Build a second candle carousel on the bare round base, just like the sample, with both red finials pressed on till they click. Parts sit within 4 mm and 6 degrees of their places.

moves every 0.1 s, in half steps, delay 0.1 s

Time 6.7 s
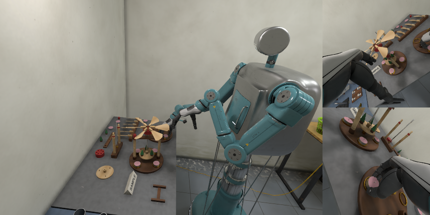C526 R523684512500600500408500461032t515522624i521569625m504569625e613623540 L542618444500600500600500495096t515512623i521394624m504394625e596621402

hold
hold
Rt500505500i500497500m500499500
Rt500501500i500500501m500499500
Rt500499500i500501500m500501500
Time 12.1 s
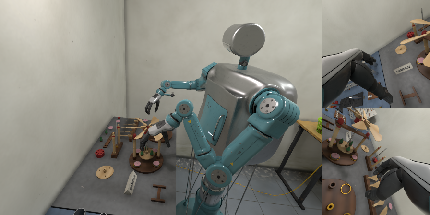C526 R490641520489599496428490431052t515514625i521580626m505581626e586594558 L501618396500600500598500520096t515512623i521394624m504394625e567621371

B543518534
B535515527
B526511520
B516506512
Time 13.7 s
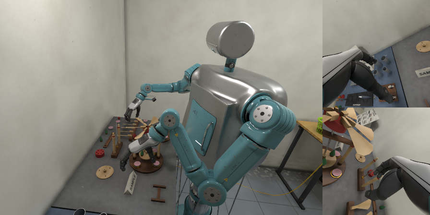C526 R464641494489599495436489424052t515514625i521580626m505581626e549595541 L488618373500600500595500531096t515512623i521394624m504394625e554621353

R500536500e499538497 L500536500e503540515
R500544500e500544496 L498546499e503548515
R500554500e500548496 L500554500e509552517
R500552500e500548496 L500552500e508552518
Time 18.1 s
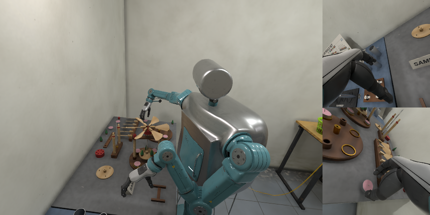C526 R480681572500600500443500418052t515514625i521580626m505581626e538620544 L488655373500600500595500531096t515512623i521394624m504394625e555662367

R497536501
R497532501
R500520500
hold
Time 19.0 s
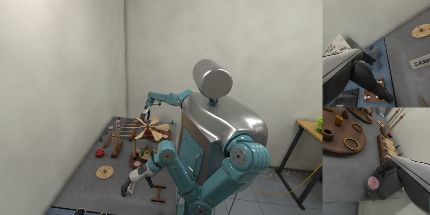C526 R480689572500600501443501418049t515515625i521578626m504579626e534622542 L488655373500600500595500531096t515512623i521394624m504394625e555662367

Rt500505500i500494500m500494500
Rt500504500i500494500m500494500
Rt500504500i500494500m500494500
Rt500504500i500494500m500494500
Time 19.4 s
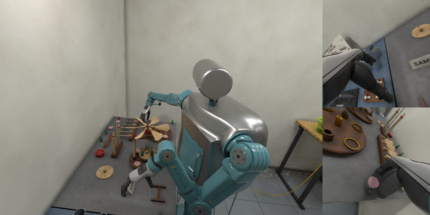C526 R480689572500600501443501418035t515521625i521570626m504570626e534622542 L488655373500600500595500531096t515512623i521394624m504394625e555662367

Rt500500499i500499500m500494500
Rt500503499i500497499m500499499
Rt500508499i500495499m500499499
Rt501513498i500493498m501498498
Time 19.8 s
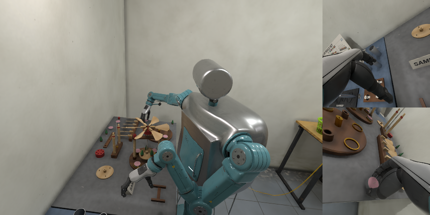C526 R480689572500600501443501418033t515520624i521568626m504568626e534622542 L488655373500600500595500531096t515512623i521394624m504394625e555662367

hold
R500498500t501512498i499492498m500496499
R500488500502504501500
R502478497502510501500e540492507
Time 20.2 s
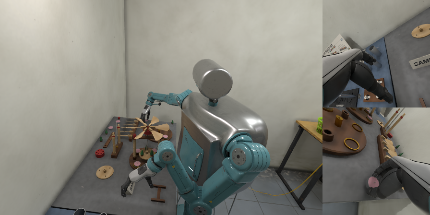C526 R480688572500600501442501418032t515522624i521568625m504568625e534622542 L488655373500600500595500531096t515512623i521394624m504394625e555662367

R516472488502520504500e578496505 L502500501
R530468480504528505500
R550466469503532506500
R563466458503534506500
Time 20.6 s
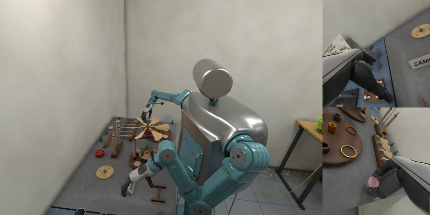C526 R486681568498600504428501431031t515522624i521568625m504568625e556622542 L488655373500600500595500531096t515512623i521394624m504394625e555662367

R574468448500532507500e630520450
R577472443499530506500e615534432
R577478438497530505500e596546417
R575484434495530504500e589538410
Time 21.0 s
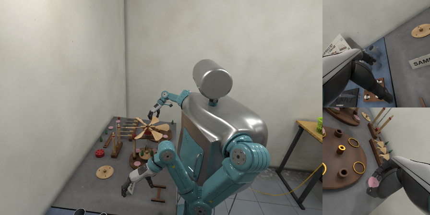C526 R502675556495600506413498450031t515522624i521568625m504568625e582629528 L488655373500600500595500531096t515512623i521394624m504394625e555662367

R573492433494530503500e584520410
R572498435495530501500e578506409
R567510444494530499500e565502411
R562522457494530494500e548502421
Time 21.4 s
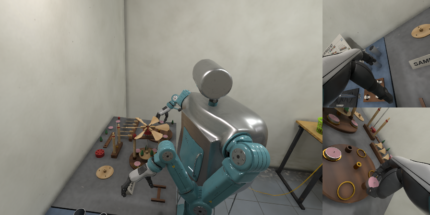C526 R516674544494600504405496469031t515522624i521568625m504568625e596631513 L488655373500600500595500531096t515512623i521394624m504394625e555662367

R548532477493524492500
R533532491493518492500
R516522500496510495500
R506508501
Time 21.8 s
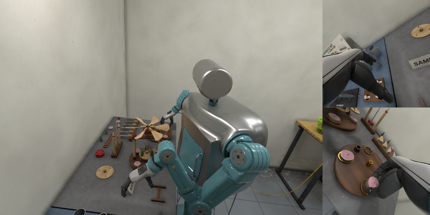C526 R526680540500600501401500485031t515522624i521568625m504568625e603632500 L488655373500600500595500531096t515512623i521394624m504394625e555662367

R500500500498500499500
R500500500
R500502500500500500500
R499506497
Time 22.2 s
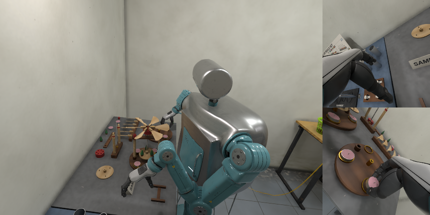C526 R526681540500600500401500486031t515522624i521568625m504568625e603632500 L488655373500600500595500531096t515512623i521394624m504394625e555662367

R499510497
R499514497
R500516500
R500512500
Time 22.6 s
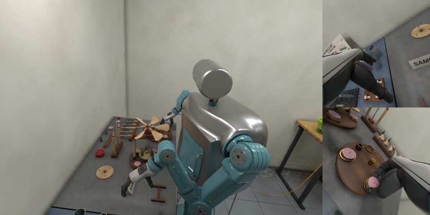C526 R526683539500600500401500486031t515522624i521568625m504568625e603633499 L488655373500600500595500531096t515512623i521394624m504394625e555662367

hold
hold
Rt500509498i500494499m501497499
Rt500503500i500498500m500499500
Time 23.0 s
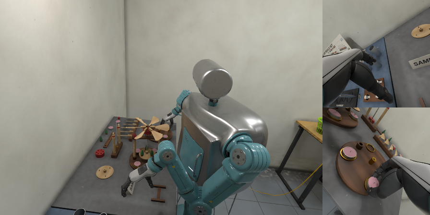C526 R526684539500600500401500486031t515521624i521568625m504568625e602633499 L488655373500600500595500531096t515512623i521394624m504394625e555662367

Rt500499500i500501500m500501500
Rt500499500i500501500m500502500
Rt500499500i500502500m500503500
Rt500498500i500503500m500503500
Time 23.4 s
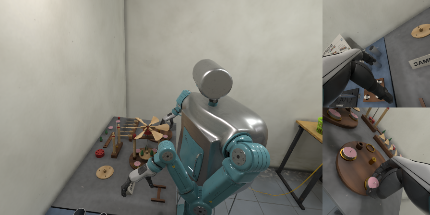C526 R526684539500600500401500486035t515519625i521569626m504569625e602633499 L488655373500600500595500531096t515512623i521394624m504394625e555662367

Rt500495500i500507500m500507500
Rt500495500i500508500m500508500
Rt500498500
hold
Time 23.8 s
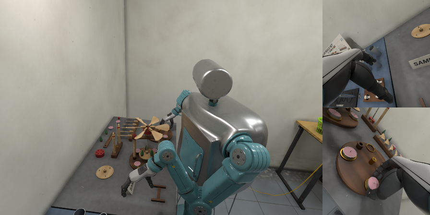C526 R526684539500600500401500486048t515515625i521578626m504578625e602633499 L488655373500600500595500531096t515512623i521394624m504394625e555662367

hold
hold
R500482500t500498500i500502500m500502500
R495464501500502500500
R478460506502504501500t500499500
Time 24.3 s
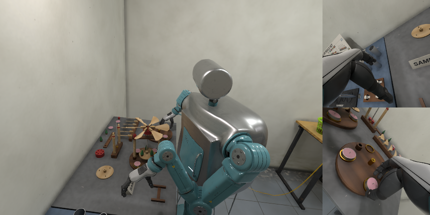C526 R526682539500600500401500486050t515514625i521579626m504579625e603633499 L488655373500600500595500531096t515512623i521394624m504394625e555662367

R458466508501506503500
R432476514499506502500
R413486519500506500500
R402494522500506500500
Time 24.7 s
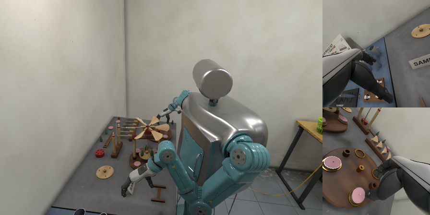C526 R512675542499600500400499491052t515514625i521580626m504580625e596633510 L488655373500600500595500531096t515512623i521394624m504394625e555662367

R400500521500506500500
R400500521500506500500e420522555
R400500521
R401498524502504501500
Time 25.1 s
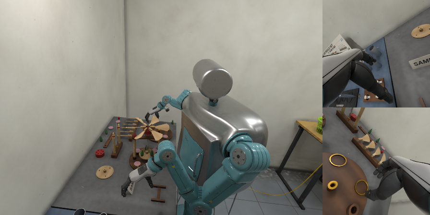C526 R493675546500600500400500494052t515514625i521580626m504580625e584636520 L488655373500600500595500531096t515512623i521394624m504394625e555662367

R402494527503506499500
R402490527
R402486527500504500500
R405482529500506500500
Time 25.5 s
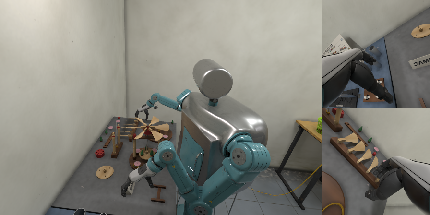C526 R469673553501600500400501498052t515514625i521580626m504580625e559636533 L488655373500600500595500531096t515512623i521394624m504394625e555662367

R406478531500506500500
R404482530502506501500
R403488528502506501500
R402502522500506500500
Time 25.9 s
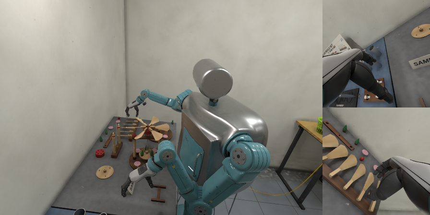C526 R451670558502600500400502502052t515514625i521580626m504580625e544632538 L488655373500600500595500531096t515512623i521394624m504394625e555662367

R403518516499506502500
R407534509501506503500
R414546506
R430546501502504504500
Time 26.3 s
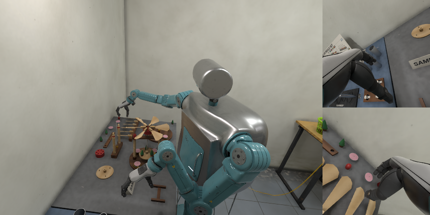C526 R431674561502600500400502506052t515514625i521580626m504580625e524625538 L488655373500600500595500531096t515512623i521394624m504394625e555662367

R448540498501504503500
R471526495501502503500
hold
hold
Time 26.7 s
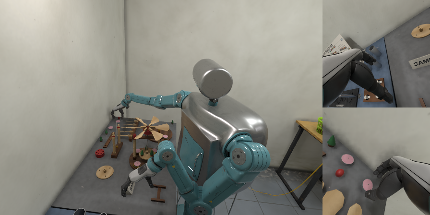C526 R422681562501600500400501509052t515514625i521580626m504580625e510625532 L488655373500600500595500531096t515512623i521394624m504394625e555662367

hold
R498518499
R497532498
R497538498
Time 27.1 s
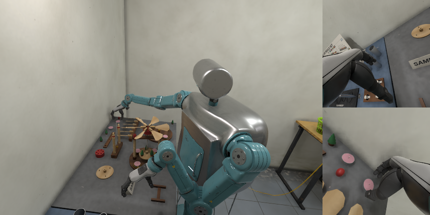C526 R422683561500600500400500508052t515514625i521580626m504580625e510626531 L488655373500600500595500531096t515512623i521394624m504394625e555662367

R498534499
R500522500
hold
hold
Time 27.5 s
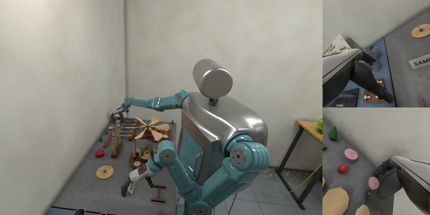C526 R421689561500600500400500508052t515514625i521580626m504580625e507628529 L488655373500600500595500531096t515512623i521394624m504394625e555662367

hold
Rt500506500i500495500m501495500
R500500500
Ri500495500m500495500
Rt500505500i500494500m500495500
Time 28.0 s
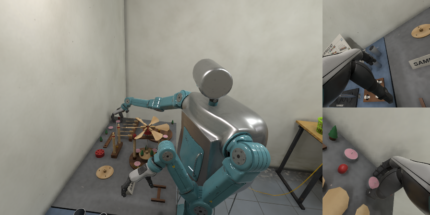C526 R421689561500600500400500508042t515519625i521575626m504575625e507628529 L488655373500600500595500531096t515512623i521394624m504394625e555662367

Ri500494500m500495500
Rt500505500i500493500m500495500
Rt500505500i500493500m500495500
Rt500501500i500497500m500499500
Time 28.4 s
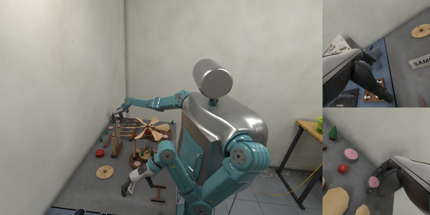C526 R421689561500600500400500508033t515521625i522569626m504570626e507628529 L488655373500600500595500531096t515512623i521394624m504394625e555662367

Rt501506499i499496499
Rt501510498i499494498m500499499
Rt501513497i499492498m500497499
Ri500492498
R501488498500498500500t501512497i500490498m500495499
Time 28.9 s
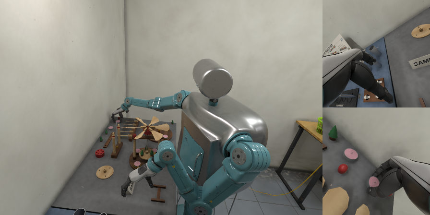C526 R421689561500600500400500508032t515523625i521569626m504570625e507628529 L488655373500600500595500531096t515512623i521394624m504394625e555662367

R501468498500496500500
R510450494500492500500
R525442484498488499500
R545446470498484499500e563500534
